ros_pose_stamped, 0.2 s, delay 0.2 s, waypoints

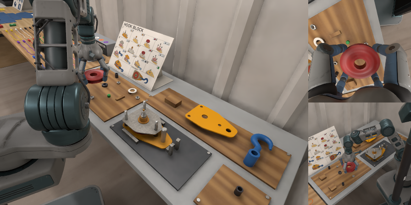R 351 340 115, 0 1 -100, -65 76 1, 103, tips 0 -59 157, 60 0 158, 0 62 158, -61 0 157. Base. Camera 252 -461 540, 38 70 -60, 90 -44 5
pose: {position: {x: 0.3508, y: 0.3399, z: 0.1149}, orientation: {x: -0.349, y: 0.937, z: 0.005, w: 0.000}}
gripper: {position: 0.1026}
thumb: {thumb_x: 0.0000, thumb_y: -0.0591, thumb_z: 0.1570}
index: {index_x: 0.0602, index_y: 0.0000, index_z: 0.1576}
middle: {middle_x: 0.0000, middle_y: 0.0624, middle_z: 0.1576}
ring: {ring_x: -0.0610, ring_y: 0.0000, ring_z: 0.1574}
base: {forward: 0.0000, left: 0.0000, turn_left: 0.000}

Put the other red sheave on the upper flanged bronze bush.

pose: {position: {x: 0.3706, y: 0.2886, z: 0.1253}, orientation: {x: -0.345, y: 0.938, z: 0.002, w: -0.001}}
gripper: {position: 0.0876}
thumb: {thumb_x: 0.0000, thumb_y: -0.0371, thumb_z: 0.1540}
index: {index_x: 0.0258, index_y: 0.0000, index_z: 0.1506}
middle: {middle_x: 0.0000, middle_y: 0.0275, middle_z: 0.1517}
ring: {ring_x: -0.0255, ring_y: 0.0000, ring_z: 0.1503}
base: {forward: 0.0003, left: 0.0000, turn_left: -0.001}
